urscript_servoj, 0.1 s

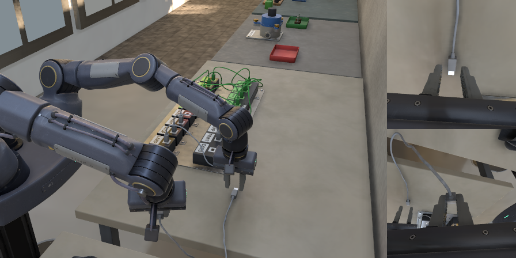R joints 10 49 9 57 1 85 66, 574 -201 165, -19 46 -87, -93 -37 0, 15. L joints -9 81 20 28 -48 83 -66, 678 89 48, 1 16 -99, -100 1 0, 30. Torso joints 524. Base. Camera 854 -794 754, -28 82 -50, 95 32 0
servoj([0.1785, 0.8618, 0.1484, 0.9981, 0.0125, 1.4830, 1.1468]) # right
rq_move(220) # right
servoj([-0.1534, 1.4099, 0.3415, 0.4857, -0.8442, 1.4544, -1.1573]) # left
rq_move(186) # left
set_torso([0.524])
set_base([0.000, 0.000, 0.0000])

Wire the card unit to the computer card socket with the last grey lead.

rq_move(255) # right
servoj([-0.1799, 1.4689, 0.2977, 0.4388, -0.8767, 1.4688, -1.1345]) # left
set_base([0.000, 0.000, -0.0001])
